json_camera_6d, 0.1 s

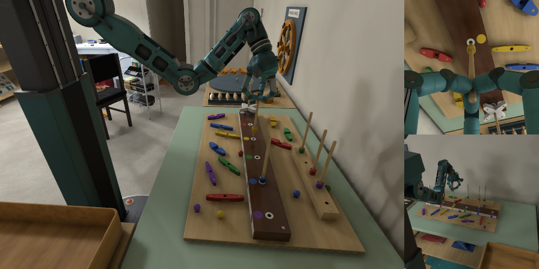R 190 -116 741, 1 84 54, -59 -43 68, 3, tips 0 -9 135, 9 5 136, -9 5 135. Base. Camera 476, -1 -86 -51
{"arm": {"position": [0.190, -0.116, 0.741], "rotation": [-0.809, 0.326, -0.490, -0.588, -0.430, 0.685], "gripper": 0.003, "thumb": [0.000, -0.009, 0.135], "index": [0.009, 0.005, 0.136], "middle": [-0.009, 0.005, 0.135]}, "base": [0.000, 0.000, 0.000]}

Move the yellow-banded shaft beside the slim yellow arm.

{"arm": {"position": [0.190, -0.114, 0.742], "rotation": [-0.809, 0.323, -0.491, -0.588, -0.428, 0.687], "gripper": 0.000, "thumb": [0.000, -0.003, 0.132], "index": [-0.002, 0.000, 0.127], "middle": [0.002, -0.001, 0.126]}, "base": [0.000, 0.000, 0.000]}
